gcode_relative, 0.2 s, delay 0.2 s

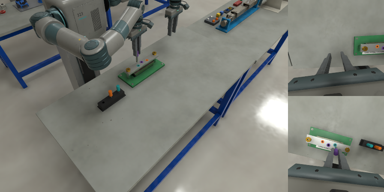R 430 61 171, 0 -1 -100, 2 -100 1, 18. L 461 382 168, 0 1 -100, -2 -100 -1, 40. Base. Camera 1040 -630 843, -41 51 -75, 78 63 0

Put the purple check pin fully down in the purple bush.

T1 G91 G1 X-0.3 Y6.4 Z-7.8 A0.0 B0.0 C0.0 S8.8
